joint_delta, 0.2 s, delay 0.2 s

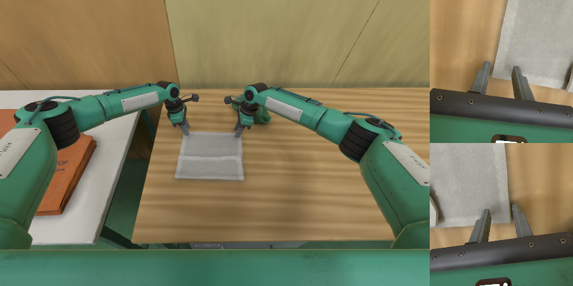R joints 67 22 -82 64 85 -73 -51, 695 -101 832, -6 25 -97, 100 0 -6, 35. L joints 75 23 -96 61 98 -66 -55, 708 126 831, -6 -25 -97, -100 -1 7, 35. Torso joints 691. Base. Head 0 52. Camera 132 0 1475, 61 0 -79, 0 -100 0

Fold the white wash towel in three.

R489493497482497512488500 L496491480482514519488500 B500500500 E500500
